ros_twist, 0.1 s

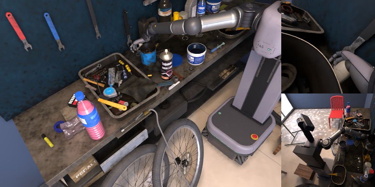R 452 -629 812, 33 16 -93, 45 -89 1, 27, tips 13 12 91, 13 66 91, 5 37 63, -9 34 55. Camera 1097 304 1683, -37 -55 -74, -76 64 -10

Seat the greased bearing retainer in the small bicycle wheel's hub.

twist: {linear: {x: -0.002, y: -0.001, z: -0.028}, angular: {x: 0.00, y: 0.00, z: 0.00}}
gripper: {position: 0.026}
thumb: {thumb_x: 0.000, thumb_y: 0.000, thumb_z: 0.000}
index: {index_x: 0.000, index_y: 0.000, index_z: 0.000}
middle: {middle_x: 0.000, middle_y: 0.000, middle_z: 0.000}
ring: {ring_x: 0.000, ring_y: 0.000, ring_z: 0.000}
